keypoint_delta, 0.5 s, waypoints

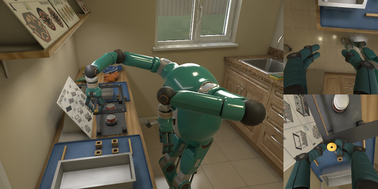R -275 590 1029, 0 100 -1, 99 0 -10, 20, tips 0 -19 146, 12 18 147, -12 19 146. L 89 576 693, 0 100 -1, -17 1 99, 57, tips 0 38 145, 12 -37 147, -12 -37 147. Base. Camera 775, -1 43 90, 100 1 0

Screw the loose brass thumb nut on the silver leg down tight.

R501500499519500499480500502t500524488i500480492m500481492 L500499501499500504501500495t500500500i500499500m500499500 B500500500
